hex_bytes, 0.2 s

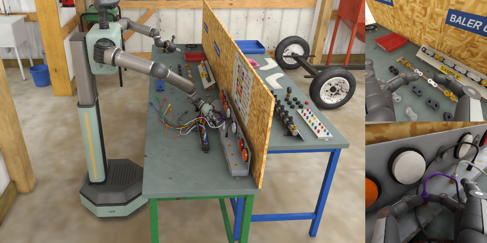R 251 1007 1802, 77 40 -50, -53 -3 -85, 7, tips 0 -14 130, 23 77 145, 0 10 132, -23 79 145. L -13 830 2644, 70 47 54, 61 -1 -79, 25, tips 0 23 129, 23 -102 129, 0 -20 131, -23 -103 129. Base. Camera 1057, 0 49 87, 100 0 0

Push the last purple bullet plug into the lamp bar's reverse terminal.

82B7FF7F9800800800FFF8007098B38008A979F80094F92D8008C0796800800800800800800CC6800800800800800800800800800800800800800800800
